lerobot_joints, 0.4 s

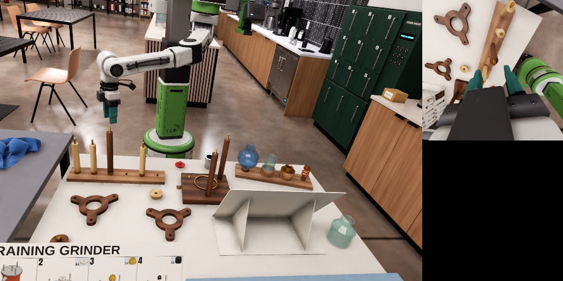R joints 23 86 98 57 -91 -81 -5, 684 -501 302, 0 0 -100, -97 -26 0, 50. Torso joints 533. Base. Camera 1796 -603 818, -79 41 -47, 39 91 15
{"j1.pos": 22.8, "j2.pos": 85.6, "j3.pos": 98.3, "j4.pos": 57.3, "j5.pos": -90.7, "j6.pos": -80.8, "j7.pos": -5.5, "grip.pos": 53, "t1.pos": 532.7, "forward.pos": 0.0, "left.pos": 0.0, "turn_left.pos": 0.0}

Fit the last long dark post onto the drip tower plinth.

{"j1.pos": 24.7, "j2.pos": 84.4, "j3.pos": 98.3, "j4.pos": 54.6, "j5.pos": -89.8, "j6.pos": -80.1, "j7.pos": -6.3, "grip.pos": 53, "t1.pos": 532.9, "forward.pos": 0.0, "left.pos": 0.1, "turn_left.pos": 0.0}
